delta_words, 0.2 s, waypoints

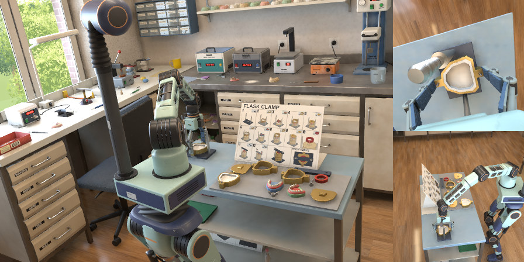R -104 852 1966, 0 100 0, 50 1 86, 123. Base. Camera 893, -5 36 93, 99 13 0

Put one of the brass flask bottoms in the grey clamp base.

R down 6 tipaway 0 close 9 B500500500
